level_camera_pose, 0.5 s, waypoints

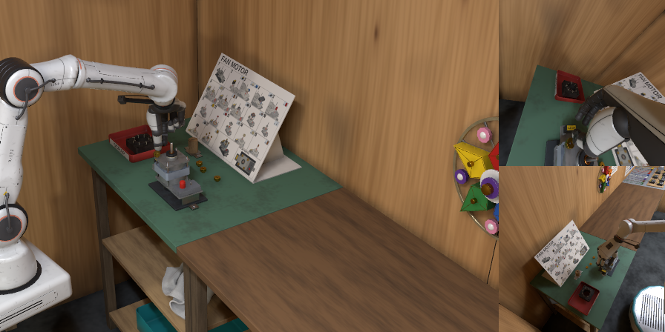R -254 1085 2042, 0 100 0, -6 0 100, 22, tips 26 52 173, 33 95 178, 9 95 178, -14 57 94, -30 55 84. Camera 1217, 1 49 87, 100 -2 0
R437771760500600500494500600022t500500500i500500500m500500500r500500500l500500500

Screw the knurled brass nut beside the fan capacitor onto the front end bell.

R435772756500600500494500600046t491475504i500501500l500501500
